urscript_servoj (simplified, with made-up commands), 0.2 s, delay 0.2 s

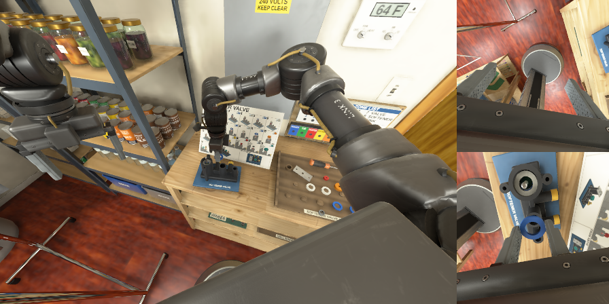R joints 101 15 -113 91 -70 11 101, 550 -136 1015, -1 0 -100, 90 -44 -1, 38. L joints 150 13 -139 116 -47 47 -165, 435 197 1245, -10 10 -99, 25 -96 -13, 110. Torso joints 828. Head -20 48. Camera 125 -26 1522, 63 -23 -74, -34 -94 0
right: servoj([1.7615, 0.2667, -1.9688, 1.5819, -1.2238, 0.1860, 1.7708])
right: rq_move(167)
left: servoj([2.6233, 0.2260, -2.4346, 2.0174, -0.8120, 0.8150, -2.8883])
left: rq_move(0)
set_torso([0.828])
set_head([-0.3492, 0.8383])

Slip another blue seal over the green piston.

right: servoj([1.7399, 0.1493, -1.9625, 1.4207, -1.2326, 0.2184, 1.7648])
right: rq_move(179)
